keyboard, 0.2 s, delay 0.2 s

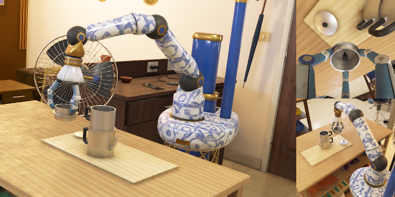R -257 375 1437, -9 99 -10, -32 -12 -94, 70, tips 0 -44 146, 37 21 146, -37 21 146. Base. Camera 512, 2 22 98, 100 -10 0

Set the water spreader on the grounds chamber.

> d23 r35 s15 q2 x15
